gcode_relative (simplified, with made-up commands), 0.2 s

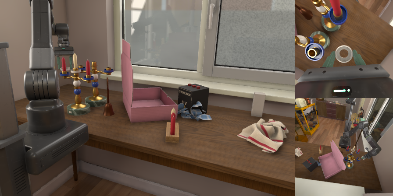R 514 300 1082, -21 -16 -97, -60 80 0, 56. Base. Camera -624 -757 1373, 87 39 -31, 41 -91 2

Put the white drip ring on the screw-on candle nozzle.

G91 G1 X6.9 Y-20.6 Z38.6 A0.0 B0.0 C0.0 S46.3
